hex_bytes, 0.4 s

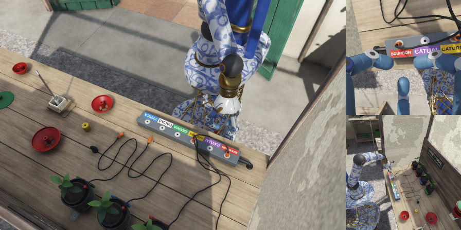R 158 819 478, -1 93 -36, -40 33 85, 31, tips 0 -23 132, 21 12 133, -20 12 133. Base. Camera 1805, -3 83 55, 100 4 0

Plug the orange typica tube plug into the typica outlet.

B38A0373F7147A74BEC7D800800800800800800800800800800800800
